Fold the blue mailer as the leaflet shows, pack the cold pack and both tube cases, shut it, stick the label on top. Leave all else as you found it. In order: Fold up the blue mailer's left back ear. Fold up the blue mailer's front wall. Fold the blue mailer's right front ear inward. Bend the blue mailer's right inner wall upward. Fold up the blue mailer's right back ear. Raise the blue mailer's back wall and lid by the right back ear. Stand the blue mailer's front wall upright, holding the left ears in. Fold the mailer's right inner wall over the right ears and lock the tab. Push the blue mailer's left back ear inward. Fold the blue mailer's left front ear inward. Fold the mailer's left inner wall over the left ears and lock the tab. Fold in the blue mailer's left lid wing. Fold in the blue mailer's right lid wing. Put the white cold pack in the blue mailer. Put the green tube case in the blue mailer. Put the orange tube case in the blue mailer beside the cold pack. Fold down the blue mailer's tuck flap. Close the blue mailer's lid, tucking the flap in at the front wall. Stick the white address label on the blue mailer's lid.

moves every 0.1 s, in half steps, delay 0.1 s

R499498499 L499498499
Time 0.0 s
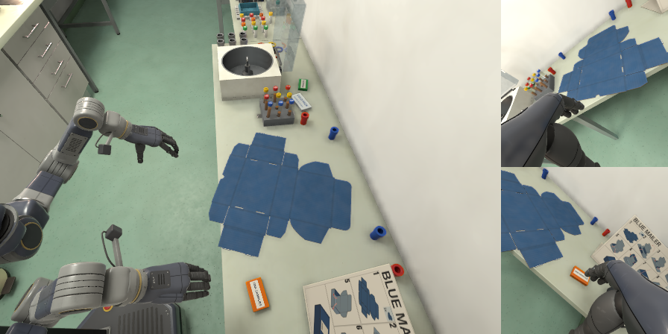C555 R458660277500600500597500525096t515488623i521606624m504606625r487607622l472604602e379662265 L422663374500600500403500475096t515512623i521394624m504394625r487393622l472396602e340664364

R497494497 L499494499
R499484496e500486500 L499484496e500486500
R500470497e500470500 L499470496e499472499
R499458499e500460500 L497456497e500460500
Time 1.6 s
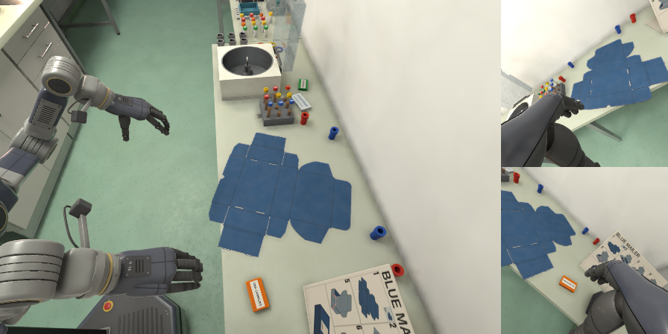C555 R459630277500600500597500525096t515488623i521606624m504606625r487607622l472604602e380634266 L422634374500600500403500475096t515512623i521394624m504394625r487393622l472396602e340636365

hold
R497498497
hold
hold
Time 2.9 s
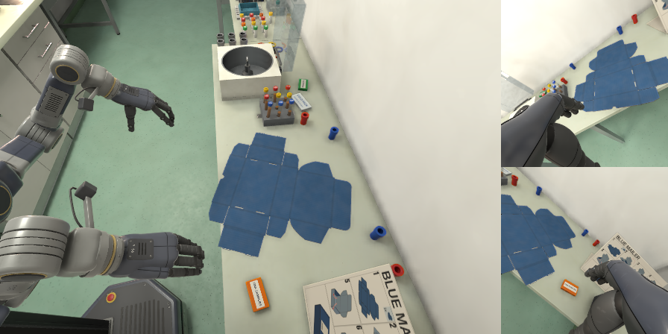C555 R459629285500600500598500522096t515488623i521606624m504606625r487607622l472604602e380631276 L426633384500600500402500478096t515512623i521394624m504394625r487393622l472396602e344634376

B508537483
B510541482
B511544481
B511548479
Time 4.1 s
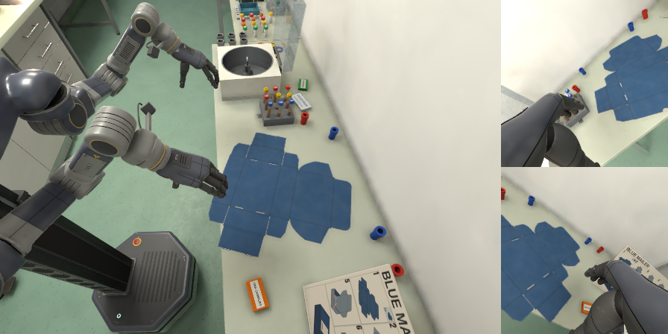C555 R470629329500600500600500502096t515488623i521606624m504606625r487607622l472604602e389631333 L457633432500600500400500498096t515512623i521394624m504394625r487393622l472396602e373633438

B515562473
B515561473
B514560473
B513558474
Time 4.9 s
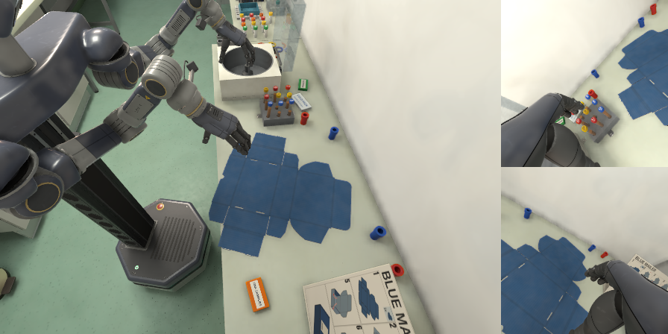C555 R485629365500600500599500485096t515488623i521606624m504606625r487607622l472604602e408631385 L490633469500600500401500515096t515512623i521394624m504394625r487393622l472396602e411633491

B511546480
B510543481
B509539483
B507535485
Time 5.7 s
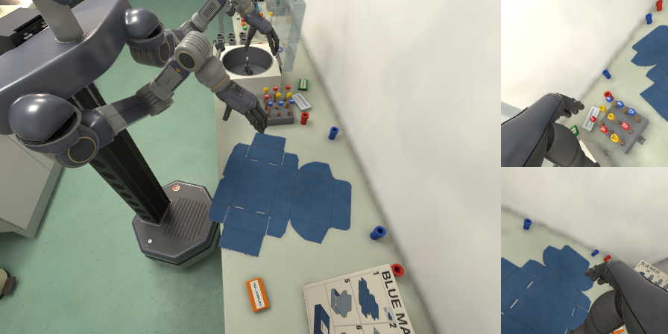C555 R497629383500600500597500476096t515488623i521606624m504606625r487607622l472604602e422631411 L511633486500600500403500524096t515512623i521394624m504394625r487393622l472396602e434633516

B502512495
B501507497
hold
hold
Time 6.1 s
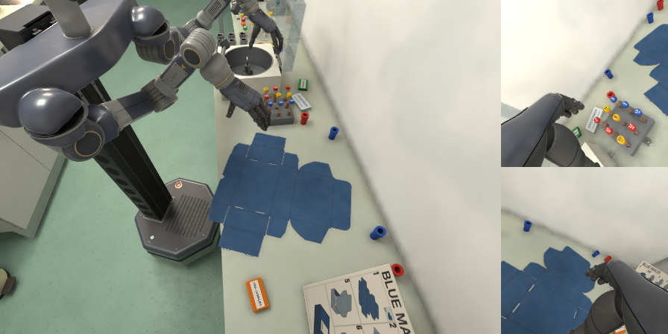C555 R498629385500600500597500475096t515488623i521606624m504606625r487607622l472604602e423631414 L513633488500600500403500525096t515512623i521394624m504394625r487393622l472396602e437633519

hold
hold
hold
hold
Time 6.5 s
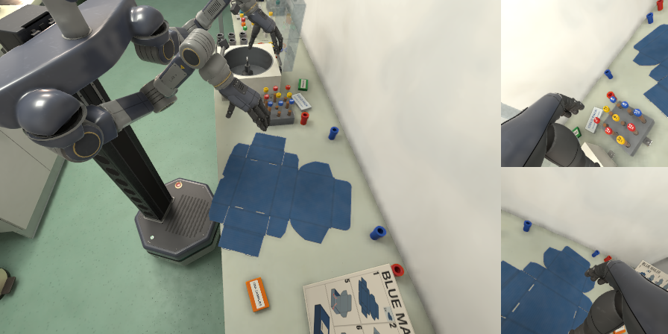C555 R498629385500600500597500475096t515488623i521606624m504606625r487607622l472604602e423631414 L513632488500600500403500526096t515512623i521394624m504394625r487393622l472396602e437633519

hold
hold
hold
hold
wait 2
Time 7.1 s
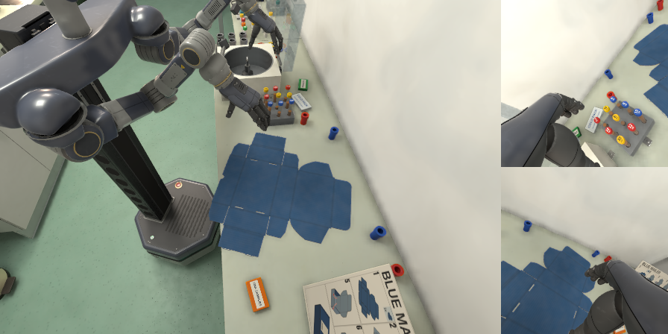C555 R498629385500600500597500475096t515488623i521606624m504606625r487607622l472604602e423631414 L513632488500600500403500525096t515512623i521394624m504394625r487393622l472396602e437633519

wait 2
Lm500503500
Li498500500m500520498r500513502l500503502
Li496500500m500547483r500540494l502524507
Li495500500m502556459r502561468l506556494
Lm502540454r503551450l507561465
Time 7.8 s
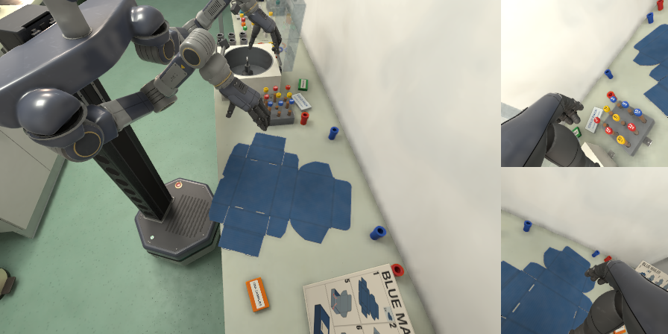C555 R498629385500600500597500475096t515488623i521606624m504606625r487607622l472604602e423631414 L513632488500600500403500525080t515512623i517394624m504441608r487435614l474424609e437633519

Li498500500m502516467r502525452l504538454
Lr501505474l502510464
Ll500500488
Ll501500498
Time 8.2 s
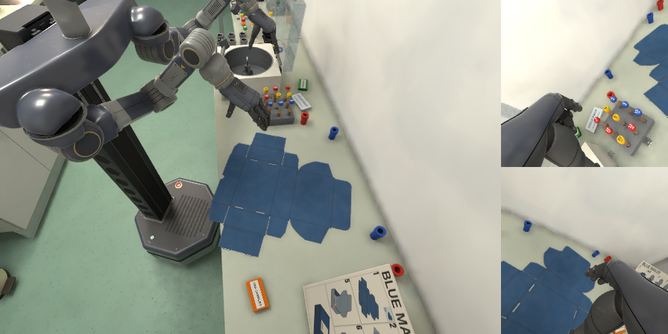C555 R498629385500600500597500475096t515488623i521606624m504606625r487607622l472604602e423631414 L513632488500600500403500525072t515512623i516395624m506457575r490460567l479462562e437633519

Rm500497500 Lm500500499r500500499l501500498
Ri498500500m500480498r500487501l500497502 Ll501500498
Ri496500500m501453483r500460494l502476507
Ri495500500m502444459r502439468l506444494 Ll500499499
Rm502460454r503449451l507439465
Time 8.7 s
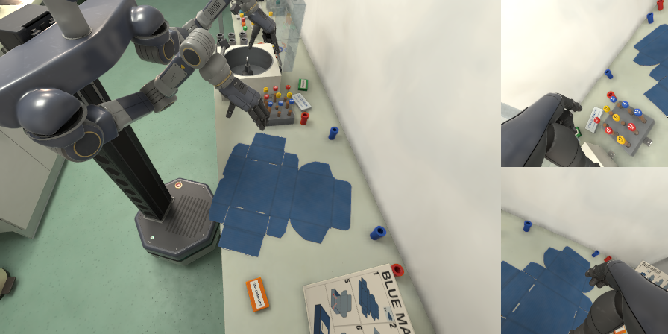C555 R498629385500600500597500475085t515488623i518605624m505571616r487578620l473589608e423631414 L513632488500600500403500525072t515512623i516394624m506457574r490460566l479462561e437633519

Ri498500500m501484467r502475453l504462454
Rm501497486r501495474l501490464
Rl500500488
Rr500500497l501500498
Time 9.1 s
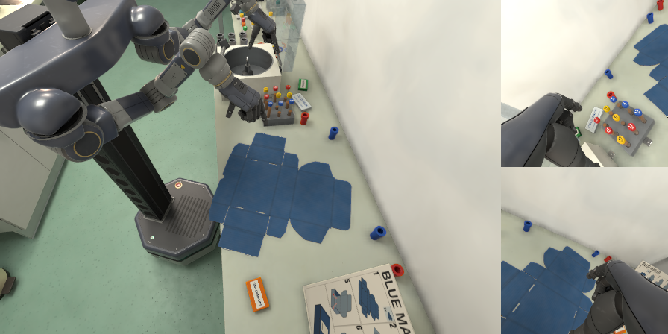C555 R498629385500600500597500475071t515488623i516605624m506543576r490540569l478538565e423631414 L513632488500600500403500525072t515512623i516394624m506457574r490460566l479461560e437633519

Rl501500498 L500498497
Rl501500498 L506498495500502497500
L518496490499506496500e520510490
Rl500501499 L529494482499510493500e534516483
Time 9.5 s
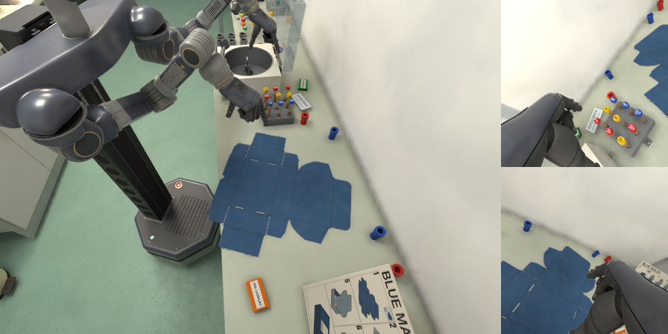C555 R498629385500600500597500475072t515488623i516605624m506543575r490540566l479538561e423631414 L514632488501600500403501526072t515512623i516394624m506457574r490460566l479461560e438633519

L541494474498514491500e544520477
L551498468498518489500e551524470
L558502459498520489500e559528461
L564506451498522489500e564530451
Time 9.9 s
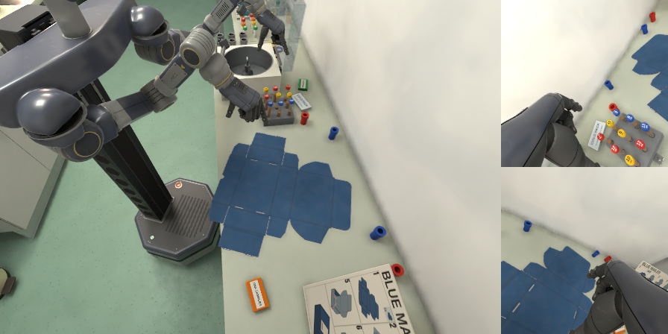C555 R498629385500600500597500475072t515488623i516605624m506543575r490540566l479539560e423631414 L526632482508600497408508538072t515512623i516394624m506457574r490460566l479461560e451639512

L567514443496524490500e564532440
L569524433496526490500e562536431
L567536422498526491500e558538424
L562548413497528494500e553538418
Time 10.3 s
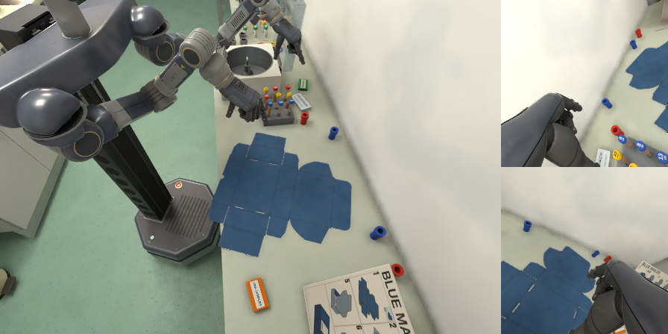C555 R498629385500600500597500475072t515488623i516605624m506543575r490540566l479539560e423631414 L539635470513599493416515552072t515512623i515394624m506457574r490460566l479461560e461644501

L554560404499528496500e545536412
L544572399501528499500e535536410
L532580394503528500500e525534411
L519584395503528503500e516532413
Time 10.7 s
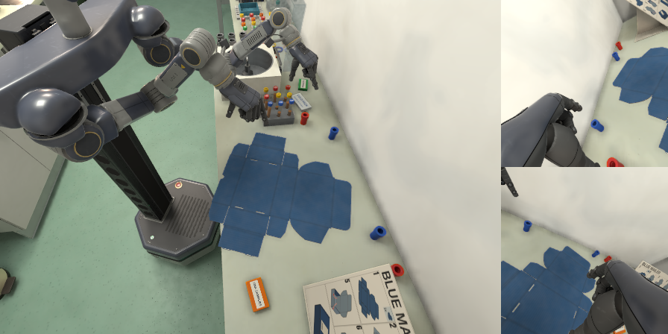C555 R498629385500600500597500475072t515488623i516605624m506543575r490540566l479539560e423631414 L553651447513599489432516571072t515512623i515394624m506457574r490460566l479461560e473654477

L507586397504528504500e507528418
L496586402505526503500e501526426
L487580410505524503500e497522436
L482570422505522503500e495518446
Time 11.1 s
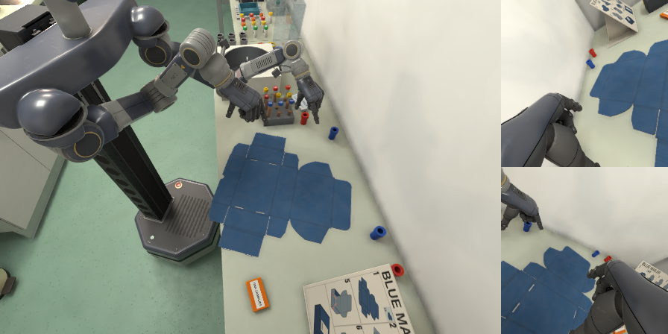C555 R498629385500600500597500475072t515488623i516605624m506543575r490540566l479539560e423631414 L555669427507599490446512583072t515512623i515394624m506457574r490460566l479461560e474659464

L481560437505518503500e493514456
L481546452503514503500e493510466
L485530468501510501500e496506477
L490514482503506500500
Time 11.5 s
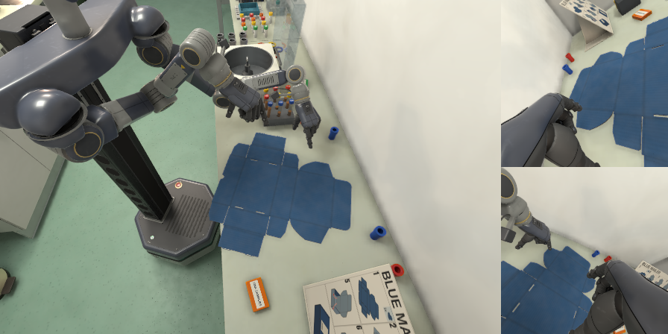C555 R498629385500600500597500475072t515488623i516605624m506543575r490540566l479539560e423631414 L551683412503600493459508591072t515512623i515394624m506457574r490460566l479461560e472663453

L495504494
L497500497500500500500
hold
hold
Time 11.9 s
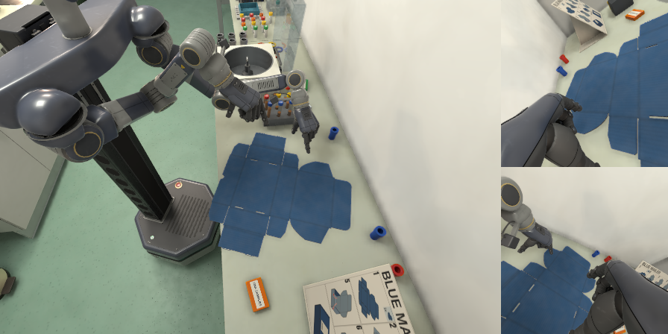C555 R498629385500600500597500475072t515488623i516605624m506543575r490540566l479539560e423631414 L550685411503600494460507592072t515512623i515394624m506457574r490460566l479461560e472663453

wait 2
L496496498
L496494498
L496496498
hold
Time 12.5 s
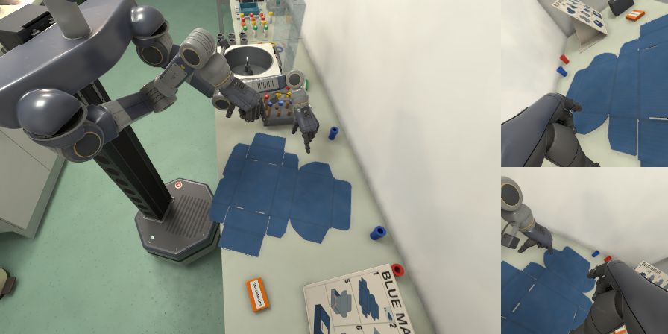C555 R498629385500600500597500475072t515488623i516605624m506543575r490540566l479539560e423631414 L550684411503600494460507592072t515512623i515394624m506457574r490460566l479461560e472663453

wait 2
R500498497499498499500
R507494496497496497500e510506494
R515490492497492494500e524510484
R522488488496486493500e530516479
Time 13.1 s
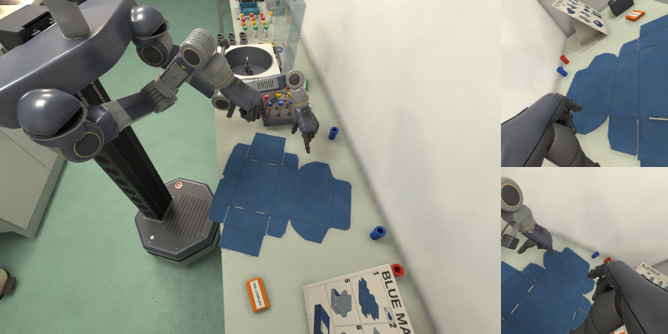C555 R499628385501600499597498477072t515488623i516605624m506543575r490540566l479539560e425632412 L550684411503600494460507592072t515512623i515394624m506457574r490460566l479461560e471663453

R529486487492482491500e538518471
R535484485489476488500e545522463
R539486481487472488500e548526455
R541488480484468488500e551530443
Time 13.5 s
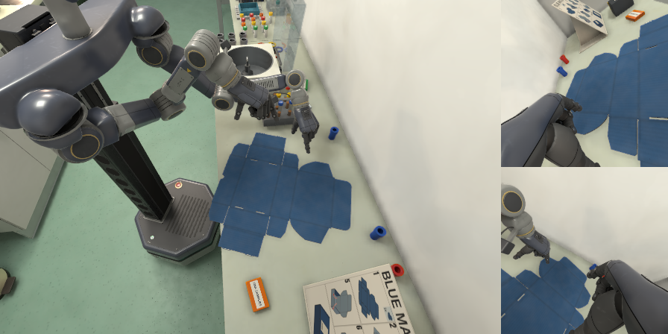C555 R506625382508599494599491490072t515488623i516605624m506543575r490540566l479539560e432635407 L550684411503600494460507592072t515512623i515394624m506457574r490460566l479461560e472663453

R541492477479464489500e552532435
R540500475476462492500e550536426
R538510474475458493500e546536419
R533520471472454496500e539538412
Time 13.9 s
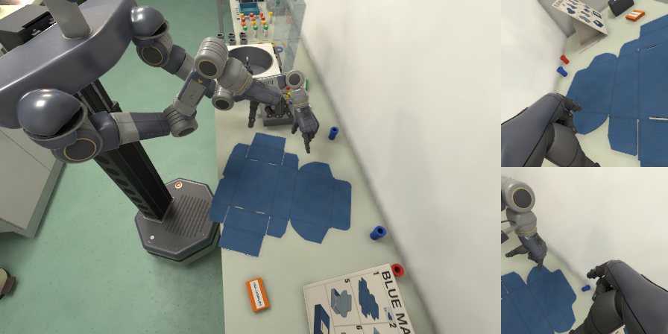C555 R517624376520596480596485523072t515488623i516605624m506543575r490540566l479539560e446644389 L550684411503600494460507592072t515512623i515394624m506457574r490460566l479461560e471663453

R527532470472452498500e532538407
R522546467473450503500e524536401
R515556465474450507500e514536399
R506566465478450512500e504534400
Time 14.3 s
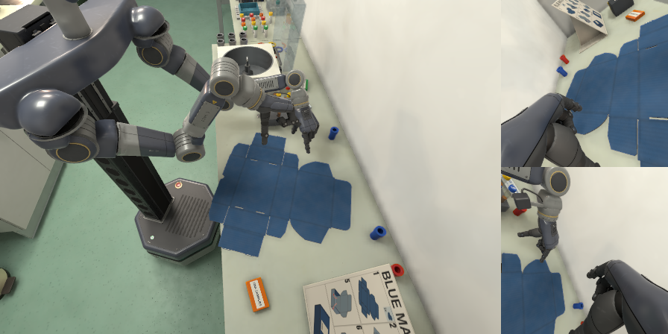C555 R524632369529590468581495559072t515488623i516606624m506543575r490540566l479539560e451652367 L550684411503600494460507592072t515512623i515394624m506457574r490460566l479461560e471663453

R495576464482450513500e496534402
R484580458491458514500e483536406
R474582453501468516500e471536413
R467578457506474516500e465534422
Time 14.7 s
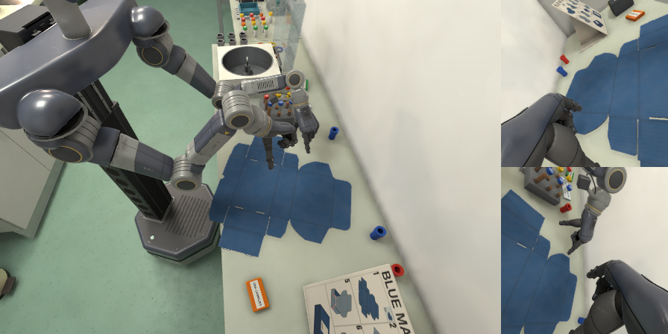C555 R523649361531589468556510582072t515488623i516606624m506543575r490540566l479539560e447660347 L550684411503600494460507592072t515512623i515394624m506457574r490460566l479461560e471663453

R461574465509476513500e461532433
R458566471512478513500e459528442
R456556478513482512500e460522452
R458548483513484512500e463520461
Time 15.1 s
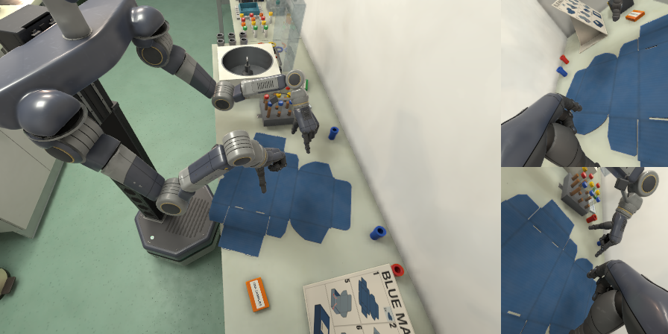C555 R516664354527594478542510590072t515488623i516606624m506543575r490540566l479539560e440666336 L550684410503600494460507592072t515512623i515394624m506457574r490460566l479461560e471663453

R462540488514486509500e468516470
R466532492512490508500e473512476
R473522497510492505500e478508482
R482514498507494505500e487504488
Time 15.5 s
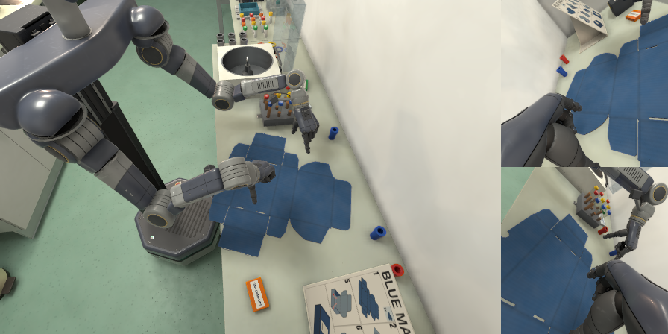C555 R507674352521597491531502595072t515488623i516605624m506543575r490540566l479539560e431670328 L550684410503600494460507592072t515512623i515394624m506457574r490460566l479461560e471663453

R487508498505496503500e493502493
hold
hold
hold
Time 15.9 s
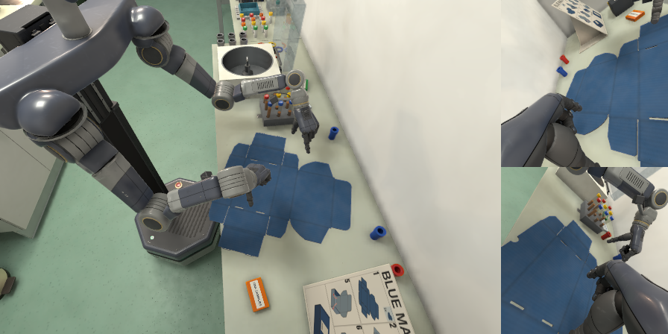C555 R505676352520598495528500596072t515488623i516606624m506543575r490540566l479539560e430671327 L550684410503600494460507592072t515512623i515394624m506457574r490460566l479461560e471663453

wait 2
R497498500
hold
R497498500
hold
R497498500
R497502503t500503501i500497501 L497502500t500497501i500503501
R503528521t500505501i500496501 L497522500t500489501i500511501
R510560544i500496501 L497548497t500489501i500511501
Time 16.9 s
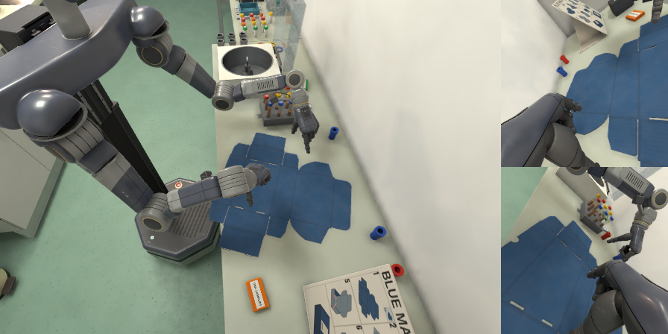C555 R505677352520598494528500596070t515489623i516604624m506543575r490540566l479539560e429672328 L550685410503600494460507592069t515511623i516396624m506457574r490460566l479461560e471664453

R510576550t500505501i500496501 L497562497t500488500i500513498
R508580542t500506502i500492502m500500499l500500499 L497566497t500491497i500513489
R504582526t500502500i500498500m499500500 L497564497t500489490i500514483
R501580510t500505501i500495501m500500499 L496560498t501488483i501510485
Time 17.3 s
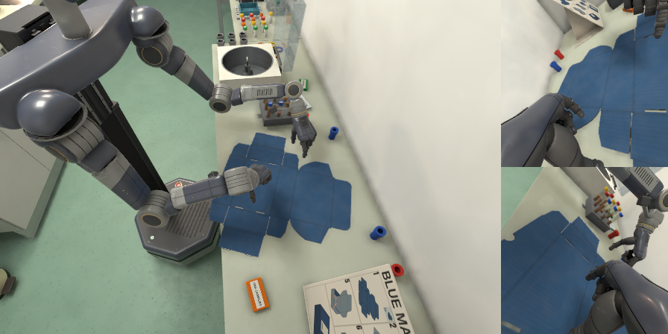C555 R507694362519598494528500596059t515496625i516597626m506543574r490540566l478539560e424676333 L550699410502600494460507592044t515495623i516416619m506457574r490460566l479461560e467667452

R499562501t500510501i500491501m500500497r500500497l501500498 L496538498t500491485i500503492
R497542500t499498499i499502499m501500500r500501500l501500500 Lt500496492i500502498
R497530500m500500501 Lt499499499
R496534498i500509498 Lt500495500i501506499m500500498r500499498l500500498
